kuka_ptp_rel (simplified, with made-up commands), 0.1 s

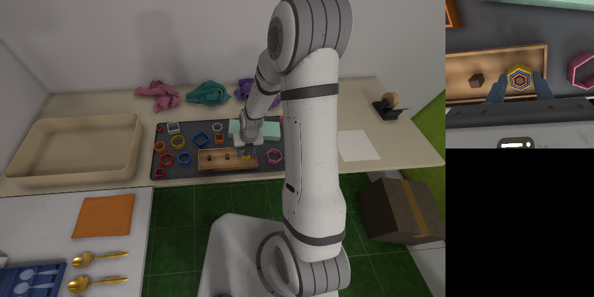R joints -21 37 125 -2 18 8, 456 146 845, 1 -1 -100, 25 -97 1, 45. Torso joints 540. Camera -6 163 1559, 55 10 -83, 18 -98 0

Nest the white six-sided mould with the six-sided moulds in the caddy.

PTP_REL {A1 -0.15, A2 -1.01, A3 -0.44, A4 0.12, A5 1.48, A6 0.02}
GRIP(52.7)
